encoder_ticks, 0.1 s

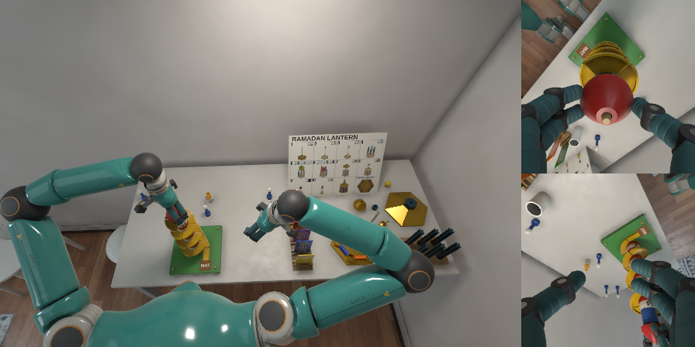R joints 108 105 -46 138 126 -78 -79, 327 -200 362, 25 34 -90, -82 58 -1, 47, tips 0 -32 145, 12 32 146, -12 32 147. L joints 133 56 -75 107 -60 95 123, 387 56 359, 2 -1 -100, 76 64 1, 47, tips 0 32 145, 12 -33 146, -12 -31 147. Torso joints 433. Base. Camera -16 -199 1112, 57 -2 -82, -6 -100 -1
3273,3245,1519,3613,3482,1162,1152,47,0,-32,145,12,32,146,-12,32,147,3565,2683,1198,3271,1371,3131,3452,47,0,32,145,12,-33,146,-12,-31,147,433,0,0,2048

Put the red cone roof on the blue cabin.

3274,3245,1519,3613,3482,1162,1152,48,0,-33,145,12,32,146,-12,32,147,3559,2684,1196,3277,1366,3125,3455,32,0,10,138,12,-16,142,-12,-14,143,433,0,0,2048
